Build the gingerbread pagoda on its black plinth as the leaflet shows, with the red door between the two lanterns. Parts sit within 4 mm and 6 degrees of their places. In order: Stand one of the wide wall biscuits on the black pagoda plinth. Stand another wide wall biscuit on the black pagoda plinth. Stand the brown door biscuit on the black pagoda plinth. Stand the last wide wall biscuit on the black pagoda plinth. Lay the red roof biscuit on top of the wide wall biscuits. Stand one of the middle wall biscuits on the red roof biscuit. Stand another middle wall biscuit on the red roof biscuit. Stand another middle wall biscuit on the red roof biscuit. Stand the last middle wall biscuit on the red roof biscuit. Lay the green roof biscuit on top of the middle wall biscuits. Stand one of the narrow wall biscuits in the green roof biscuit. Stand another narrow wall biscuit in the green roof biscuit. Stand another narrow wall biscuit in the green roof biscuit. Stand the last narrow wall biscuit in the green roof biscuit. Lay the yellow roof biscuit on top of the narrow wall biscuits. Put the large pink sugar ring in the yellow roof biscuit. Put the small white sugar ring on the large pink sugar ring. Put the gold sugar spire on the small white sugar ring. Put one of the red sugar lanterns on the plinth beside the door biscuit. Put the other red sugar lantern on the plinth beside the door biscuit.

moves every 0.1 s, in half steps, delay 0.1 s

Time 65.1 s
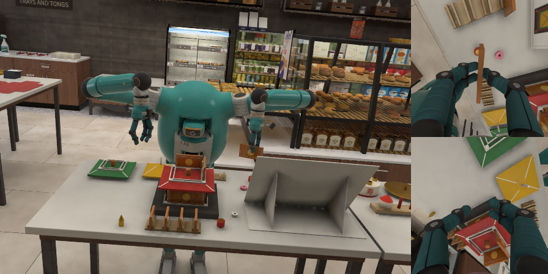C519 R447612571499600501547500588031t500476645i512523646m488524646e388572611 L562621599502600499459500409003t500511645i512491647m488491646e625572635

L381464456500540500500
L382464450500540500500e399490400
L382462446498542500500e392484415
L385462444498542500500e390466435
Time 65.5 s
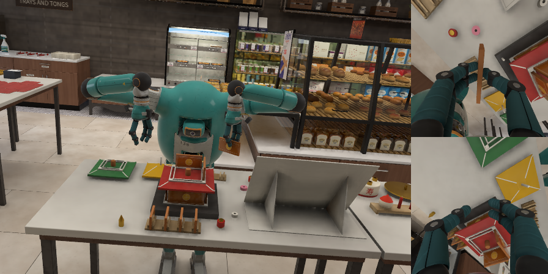C519 R447612571499600501547500588031t500476645i512523646m488524646e388573611 L536613588503600499433501426003t500511645i512491647m488491646e603570612

L389462440498540500500e388462450
L390462433498540500500e383466458
Re500498500 L394466429498540500500e380466473
L395466421498540500500e375470481
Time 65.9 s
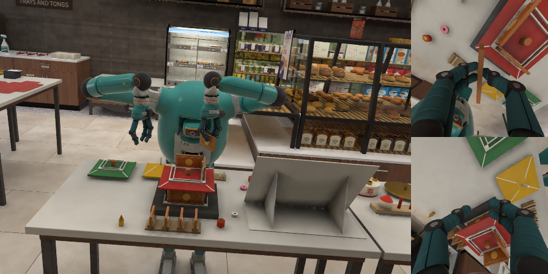C519 R447612571499600501547500588031t500476645i512523646m488524646e388572611 L512604573503600498413501450003t500511645i512491647m488491646e577562603

L399470420498538500500
L410478425496532502500
L426500433498526502500
L435508435496526502500
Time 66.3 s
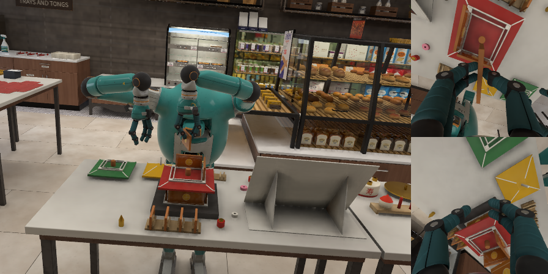C519 R447612571499600501547500588031t500476645i512523646m488524646e388571611 L492600558502600497404502473003t500511645i512491647m488491646e549561601

L445538439496526500500
L458568446496528500500
L484584462498526500500
L504580477498522502500
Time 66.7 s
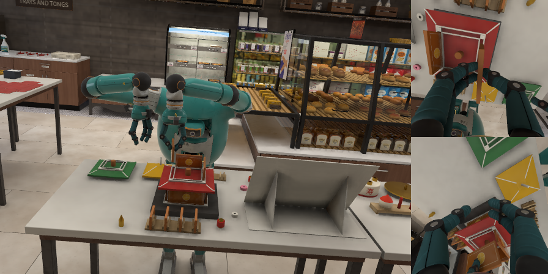C519 R447612571499600501547500588031t500476645i512523646m488524646e388571611 L483613547502600496400502493003t500511645i512491647m488491646e533569603

L509548491498514502500
hold
hold
hold
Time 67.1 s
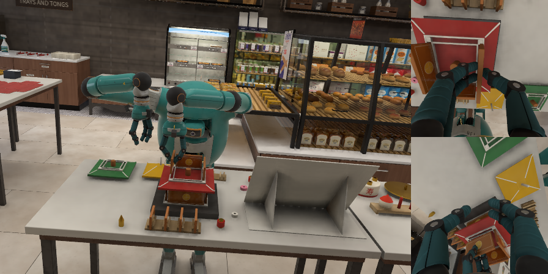C519 R447612571499600501547500588031t500476645i512523646m488524646e388571612 L484619546501600495400501499003t500511645i512491647m488491646e536572601

L502508500498498500500
L504512504498498498500
L502512504498500498500
L500512502
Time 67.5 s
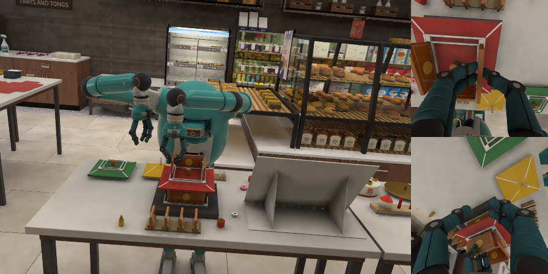C519 R447612571499600501547500588031t500476645i512523646m488524646e388571611 L485621546502600494400502498003t500511645i512491647m488491646e538572600

L500510500
L500508500
L500506500
L500504502
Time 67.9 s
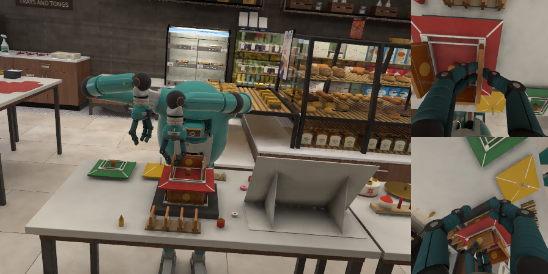C519 R447612571499600501547500588031t500476645i512523646m488524646e388571612 L485622547502600494400502498003t500511645i512491647m488491646e539573600

L500502504
L501504506502500500500
L498508500506500499500
L497512494510500501500
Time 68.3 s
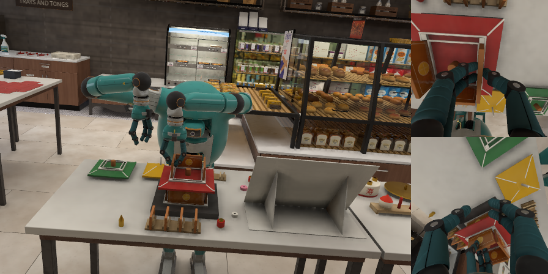C519 R447612571499600501547500588031t500476645i512523646m488524646e388571611 L485624547502600495400502498003t500511645i512491647m488491646e538574600

L500508496508500501500
L500504500504500500500
L500502500
hold
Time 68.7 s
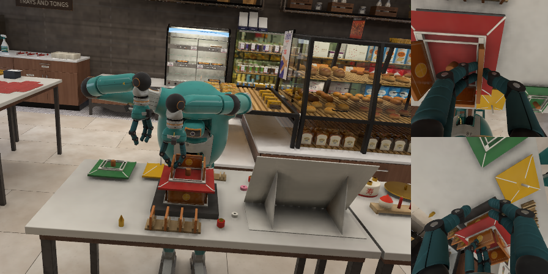C519 R447612571499600501547500588031t500476645i512523646m488524646e388571611 L485625547502600500400502498003t500511645i512491647m488491646e535575600

hold
Lt500490496i500508497m500507497
L500504500t500497499i500503499m500502499
Lt500501500i500499500m500499500
L502502500t500502500i500498500m500498500
L502496500t500503500i500497500m500497500
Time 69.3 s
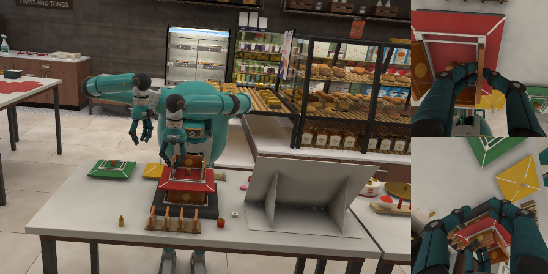C519 R447612571499600501547500588031t500476645i512523646m488524646e388571611 L485625547502600499400502498006t500513645i512490647m488490647e535575600

L500484500t500504500i500496500m500496500
L500464500t500508500i500491500m500492500
L504450502500498500500t500505500
L527444505500488500500
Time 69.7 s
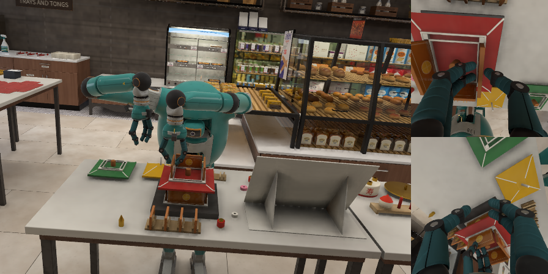C519 R447612571499600501547500588031t500476645i512523646m488524646e388571611 L485618547502600499400502498019t500519645i512483647m488483647e534572601

L555448510500476500500t500501500i500498500
L588466517500468500500
L613484524500464500500
L626498527500460500500
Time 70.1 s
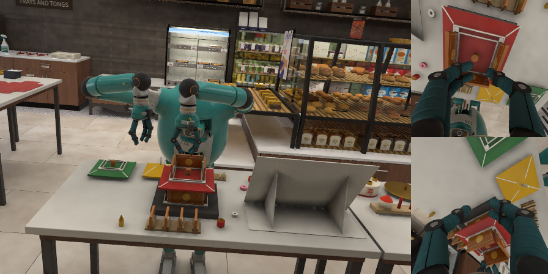C519 R447612571499600501547500588031t500476645i512523646m488524646e388571612 L502610550502600499403502476022t500520645i512481647m488481647e556567599

L628506529502458500500
L628514529502456502500
L628518527502452502500
L628524527502450500500
